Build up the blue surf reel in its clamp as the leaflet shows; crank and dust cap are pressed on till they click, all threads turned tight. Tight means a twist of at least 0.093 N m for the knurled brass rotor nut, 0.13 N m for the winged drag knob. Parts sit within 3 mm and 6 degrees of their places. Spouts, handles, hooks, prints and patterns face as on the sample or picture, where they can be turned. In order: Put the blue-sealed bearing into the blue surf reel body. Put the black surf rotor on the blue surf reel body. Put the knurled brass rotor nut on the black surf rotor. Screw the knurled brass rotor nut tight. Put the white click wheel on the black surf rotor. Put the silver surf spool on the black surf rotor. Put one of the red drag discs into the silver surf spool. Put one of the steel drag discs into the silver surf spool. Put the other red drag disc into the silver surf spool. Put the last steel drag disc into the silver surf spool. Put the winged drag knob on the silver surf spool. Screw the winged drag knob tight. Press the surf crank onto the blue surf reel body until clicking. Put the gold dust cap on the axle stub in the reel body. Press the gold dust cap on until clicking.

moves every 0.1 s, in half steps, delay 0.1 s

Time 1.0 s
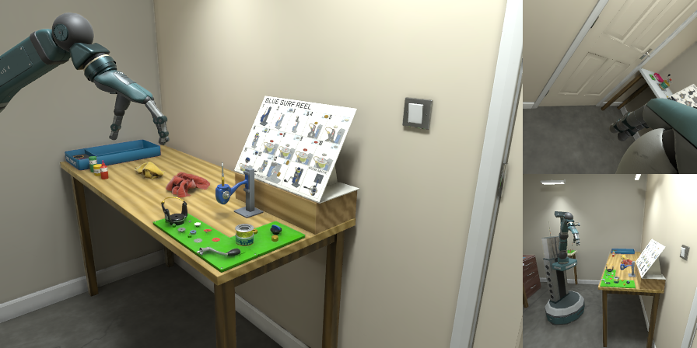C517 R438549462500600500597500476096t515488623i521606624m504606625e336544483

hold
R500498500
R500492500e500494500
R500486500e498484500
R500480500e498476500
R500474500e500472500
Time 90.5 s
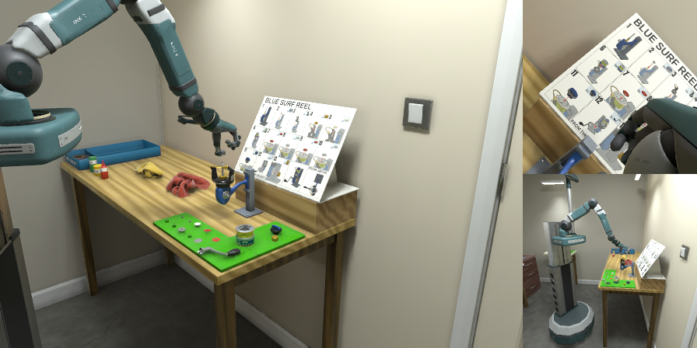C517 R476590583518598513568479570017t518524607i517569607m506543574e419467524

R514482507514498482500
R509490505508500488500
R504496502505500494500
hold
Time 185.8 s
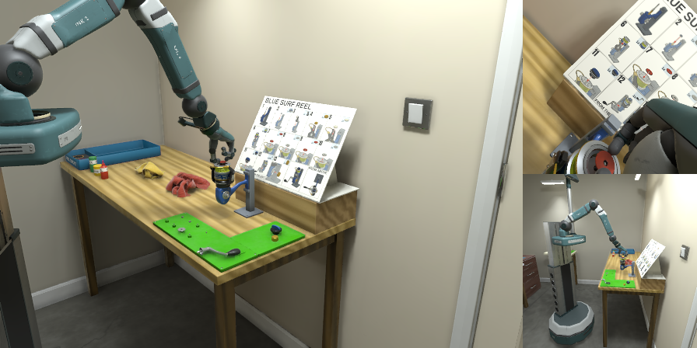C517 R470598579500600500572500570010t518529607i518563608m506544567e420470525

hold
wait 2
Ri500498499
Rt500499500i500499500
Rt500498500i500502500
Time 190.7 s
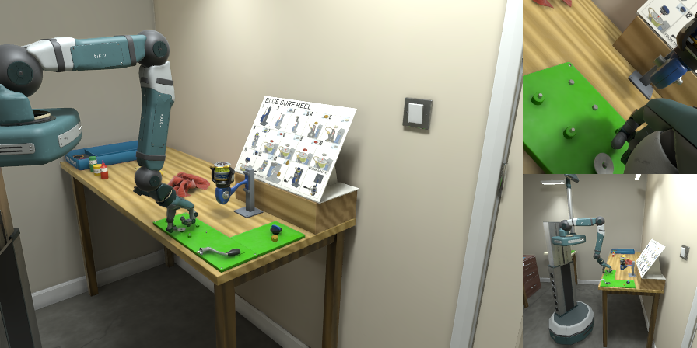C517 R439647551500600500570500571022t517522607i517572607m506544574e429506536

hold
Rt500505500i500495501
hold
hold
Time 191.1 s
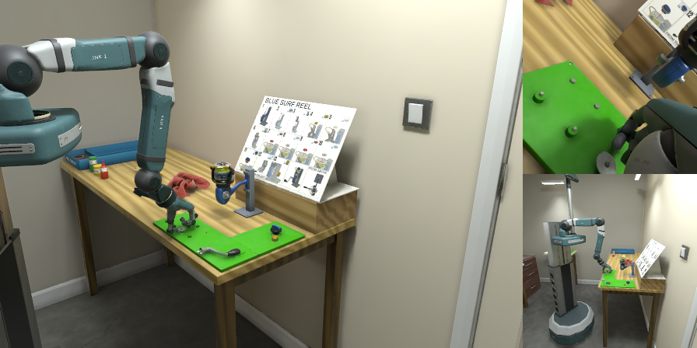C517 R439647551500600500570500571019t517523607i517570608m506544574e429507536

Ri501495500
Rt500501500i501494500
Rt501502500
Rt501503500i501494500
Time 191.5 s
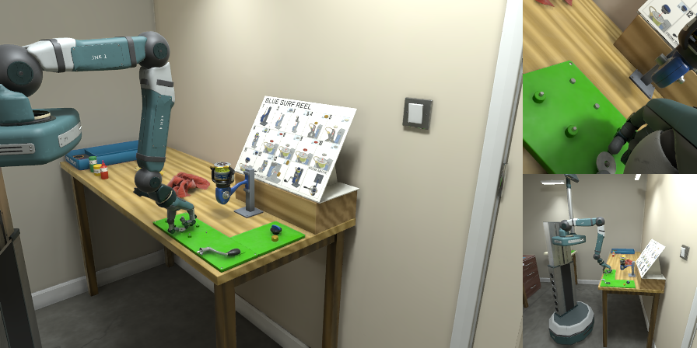C517 R439647551500600500570500571012t517527607i518564608m506544574e429507536

Rt500501500i500499500
Rt499501499i500497498
Rt499503498i500496497m500500497
Rt500503498
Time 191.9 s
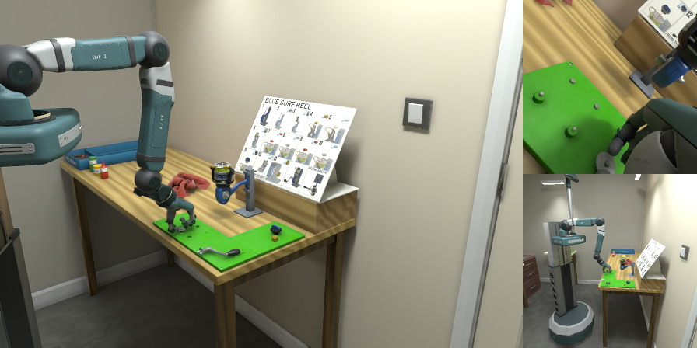C517 R439647551500600500570500571011t517527607i518562608m506544574e429507536

Rt500504498i501495498m500500497
Rm500500497
Rm500500497
hold
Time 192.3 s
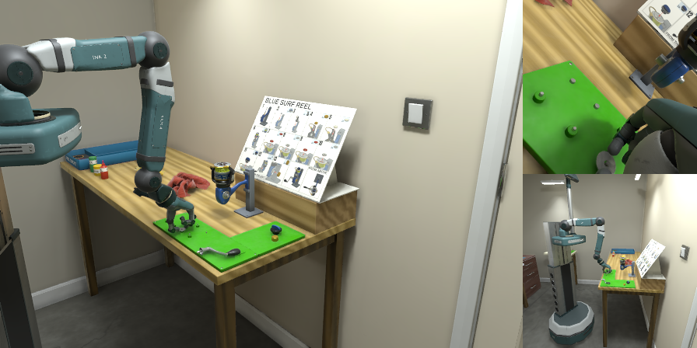C517 R439647551500600500570500571010t517529607i518563608m506544570e429507536

Rm500500497
R500496500
R500488500
R500480500t500502498m500501498
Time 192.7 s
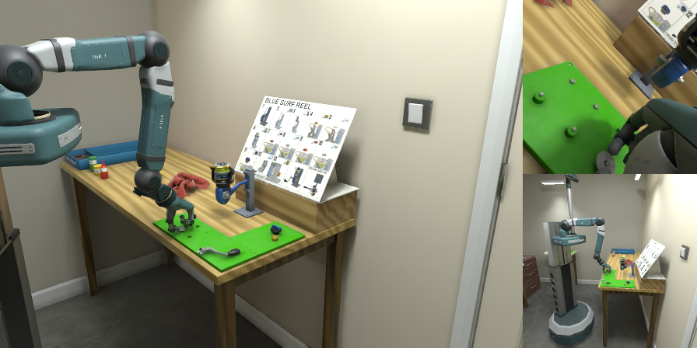C517 R439646551500600500570500571010t517529607i518563608m506544566e429507536

R500472500
R502456505500498500500
R505436512
R506418519500498500500
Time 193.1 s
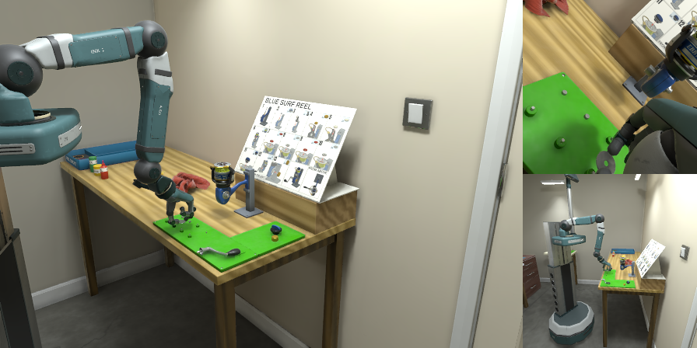C517 R439639552500600500570500572010t518529607i518563609m506545565e428500535

R510406525500496500500
R511402528
R513400531499498502500
R519404534499498502500
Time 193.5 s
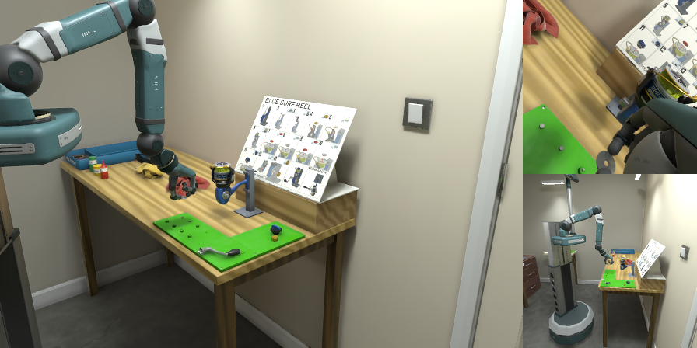C517 R441619557500600500568500573010t518529607i518563609m506545565e423481532

R528408537
R541416543
R554428548500502500500
R569446551
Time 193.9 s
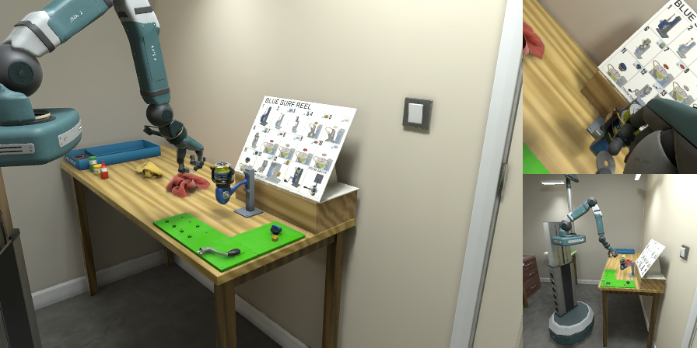C517 R448600566500600500568500573010t518529607i518563609m506545565e415464525

R579462551500504500500
R581480548500506500500
R574494540
R555502528501504498500
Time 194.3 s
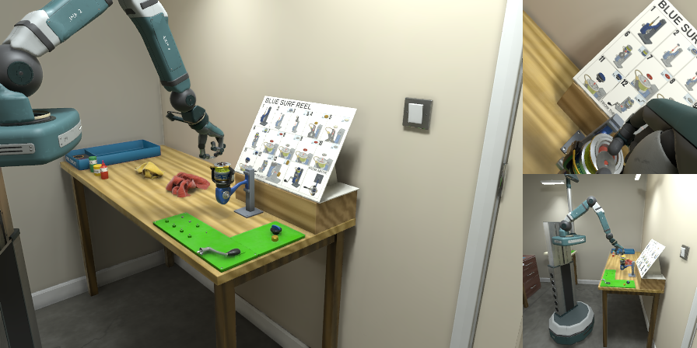C517 R464593576500600499570501571010t518529607i518563609m506545565e416463523

R534502517
R516502508
hold
R501500498
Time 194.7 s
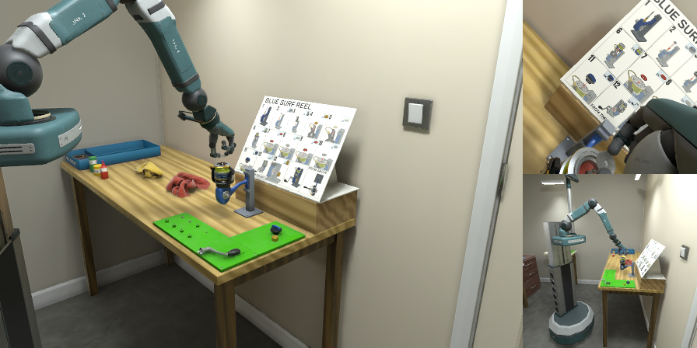C517 R471594580500600500571500570010t518529607i518563609m506545565e419467524

hold
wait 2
R498506499
R498512499499502502500
R498516499
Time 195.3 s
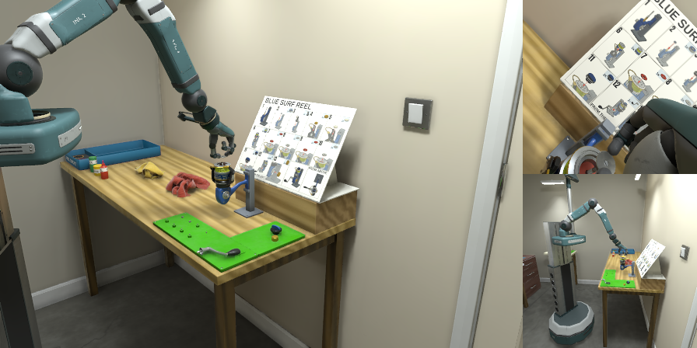C517 R471594579500600500571500570010t518529607i518563609m506545565e419467524

R500516500500500500500
R500516500
R500516500
R500514500
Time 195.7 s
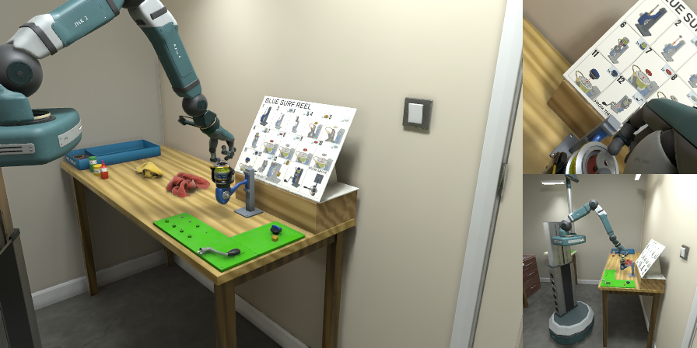C517 R470598579500600500572501570010t518529607i518563609m506545565e420469525

R500512500
hold
hold
hold
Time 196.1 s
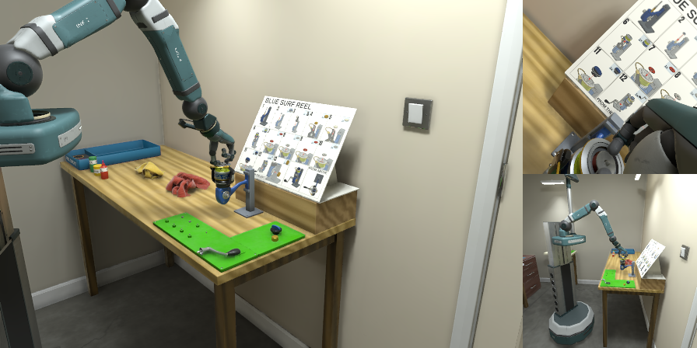C517 R470600580500600500572500570010t518529607i518563608m506545565e421471526

Rt499501499i500497499
Rt500499500i500499500
Rt500498500i500502500
Rt500495501i500505500
Rt499493500i499509499m500499502
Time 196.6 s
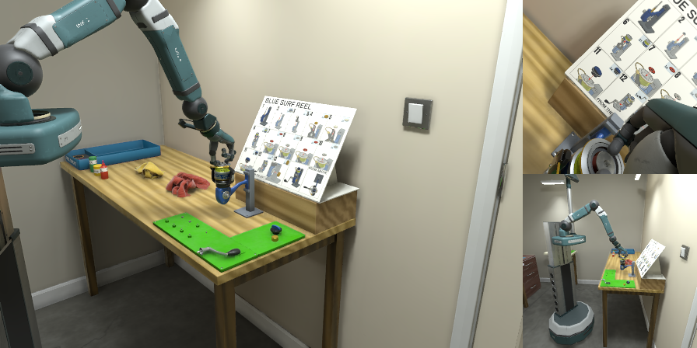C517 R470600580500600500572500570012t517527607i518563608m506545565e421471526

Rt499495501i499507500m500499505
Rt499498499i499505499m500499507
Rt500502500i500501500m500500506
R501494498t500502499m500500504
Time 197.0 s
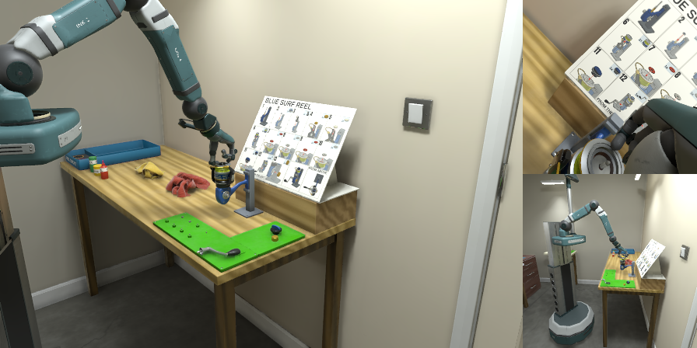C517 R470600580500600500572500570020t517522607i517571608m506544570e421471526

R501482498i500499500m500500503
R500474500
R500470500i500499500
R500476500
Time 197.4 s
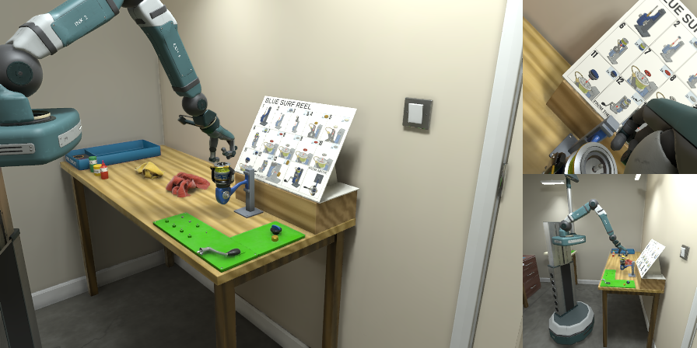C517 R470596579500600500572500570018t517524606i517571608m506544574e420469525

hold
hold
hold
hold
hold
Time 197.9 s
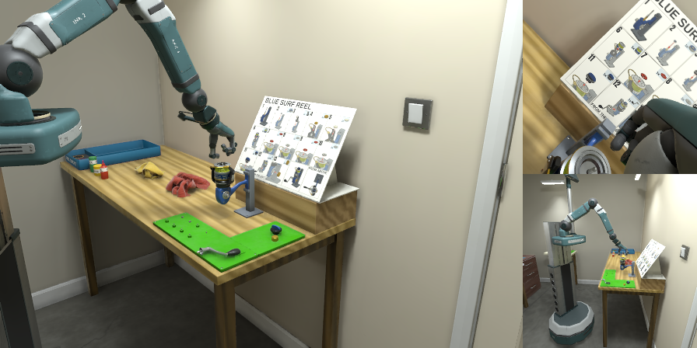C517 R470594579500600500572500570018t517524606i517570608m506544574e419467524

R507494495500502500500
R516492486500504500500
R534500468500510500500
R551516452500514500500
R567534444500516500500
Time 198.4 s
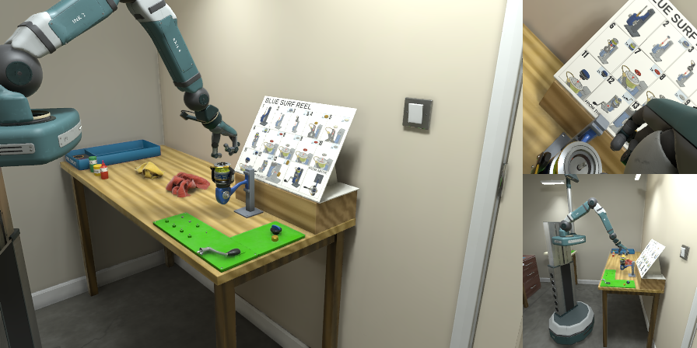C517 R474593576500600500574500567018t517524606i517570608m506544574e420466522

R572546442501518498500
R569558443501516498500
R567568447500516500500
R566570450500514500500
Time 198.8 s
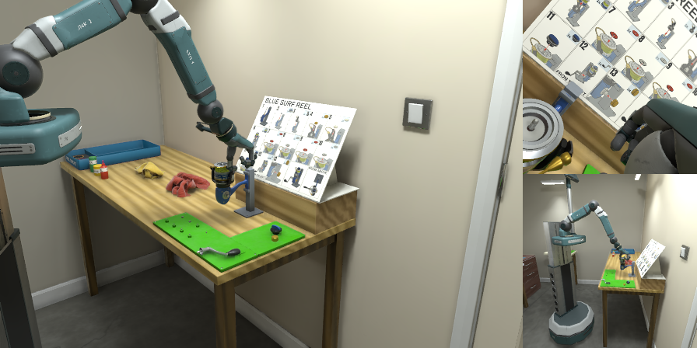C517 R488603565500600500582500558018t517524606i517570608m506544574e430474519

R566570450500514500500
R566570450501514498500
R566570450501512498500
R559566454501512498500
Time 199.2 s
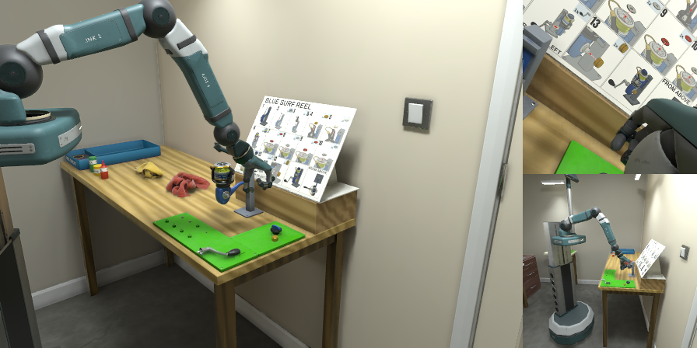C517 R502618555499600500587501549018t517524606i517570608m506544574e440489515

R552556459500510500500
R538540470500506500500
R523524480501504498500
R512510490501502498500
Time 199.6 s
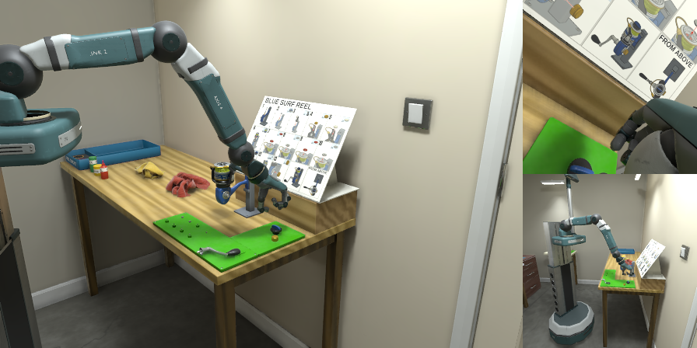C517 R513630547499600500591501542018t517524606i517570608m506544574e445503511

R505504496
hold
hold
hold
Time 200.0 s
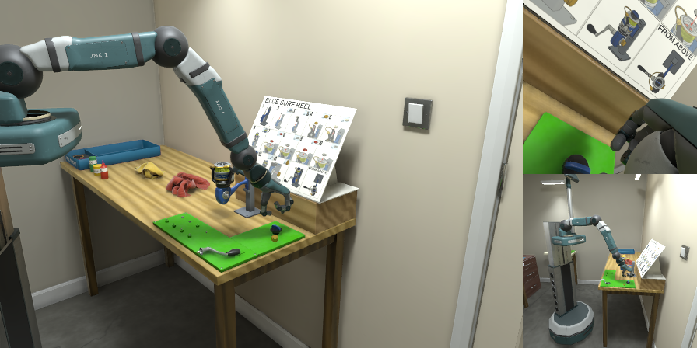C517 R514631546500600500591500541018t517524606i517570608m506544574e446505511

hold
Rt500499502i500501502m500500501
Rt501495509i500508511m499501512
Rt502482517i501521517m498514535
Rt499471516i504530514m499537547
Rt498470508i506525506m501557538
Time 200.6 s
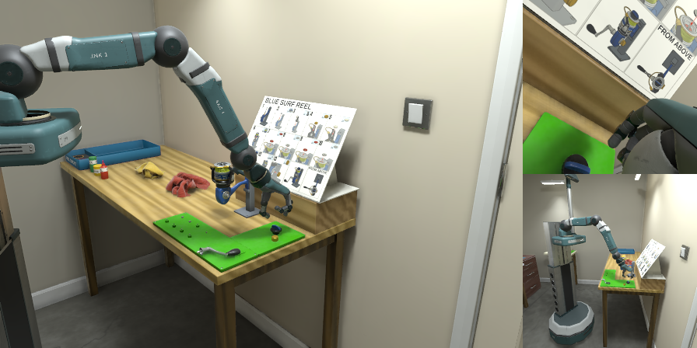C517 R514631546500600500591500541038t518513620i517585623m505548598e446504511

Rt498481500i506513499m502545517
Rt499491498i504505499m502528502
Rm501513499
hold
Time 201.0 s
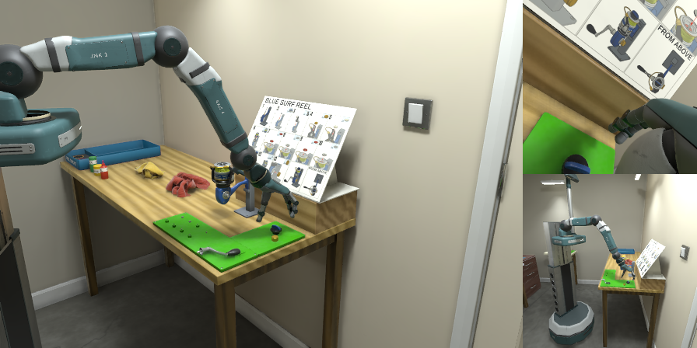C517 R514631546500600500591500541096t516489623i523605624m507601625e446504511

hold
Rt500512501i500485501m500488500
Rt500511501m500488500
Rt500514501i500487500m500489500
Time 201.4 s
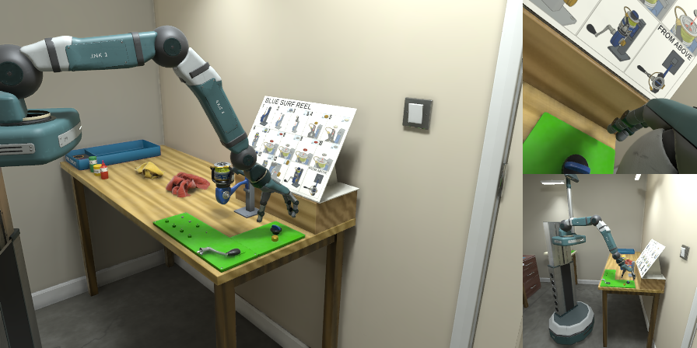C517 R514631546500600500591500541090t516494624i524597626m507600626e446504511

Rt500512500i500489500m500488500
Rt500512500i500489500m500488500
Rt499510500i500495500m500489500
Rt500504500i500496500m500495500
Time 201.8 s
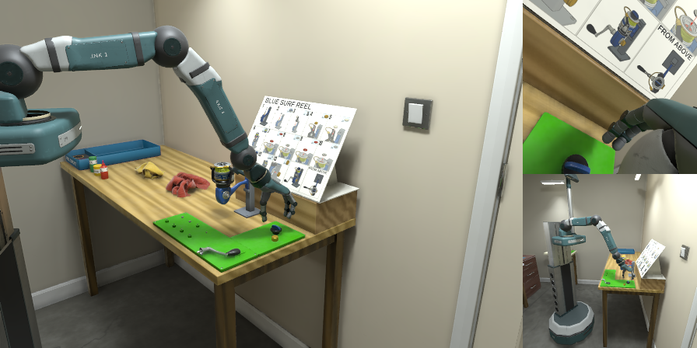C517 R514631546500600500591500541060t516509624i524583625m507585626e446504511

Rt500499500i500499500m500499500
Rt500503500i500496500m500498499
Rt500502500i500499500m500498500
Rt500504500i500498500m500497500
Rt500501500i500501500m500499500
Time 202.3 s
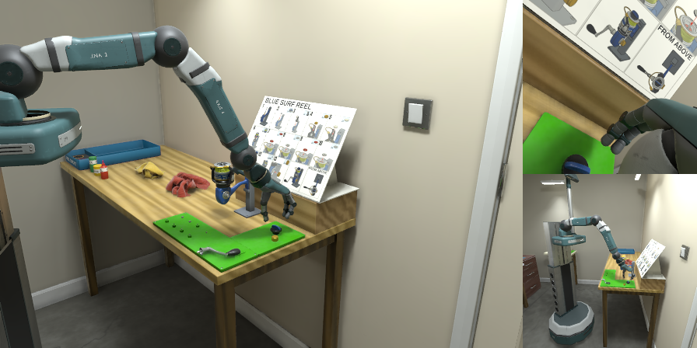C517 R514631546500600500591500541052t515513625i524580625m507580625e446504511

hold
Rm500501500
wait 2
R501504503
R499510506500498500500
R499520511
R499532515500498500500
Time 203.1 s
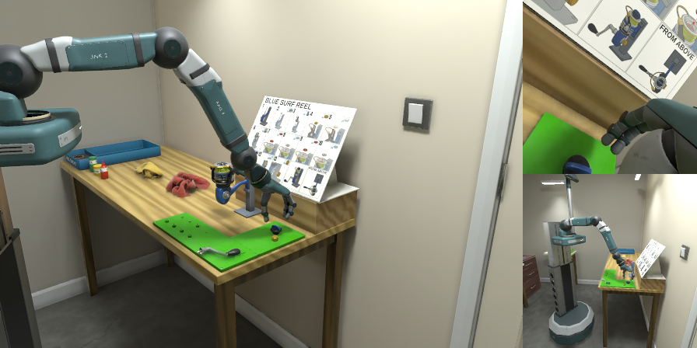C517 R514632546500600500591500542052t515514625i524580625m507580625e446505511

R499538515500498500500
R500536509
R499532502
R498526499
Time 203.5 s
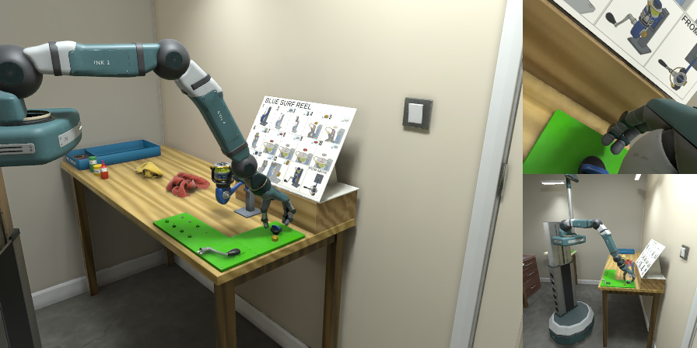C517 R514639549500600500590500543052t515514625i524580625m507580625e446513512

R500516500
hold
R500502500
Rt500505500i500495500m500495500
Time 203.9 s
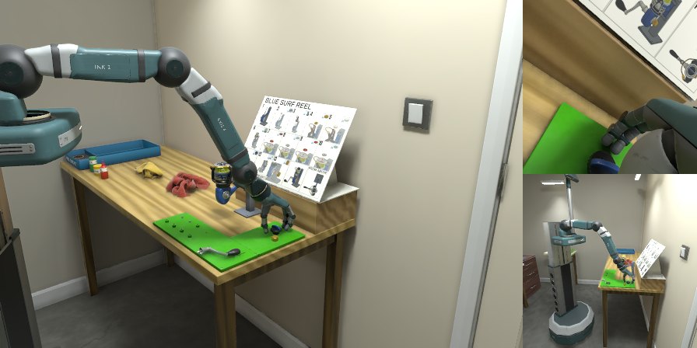C517 R514643549500600500590500543052t515514625i524580625m507580625e446517512

hold
Rt500505500i500495500m500495500
Rt500504500i500495500m500495500
Rt500504500i500495500m500495500
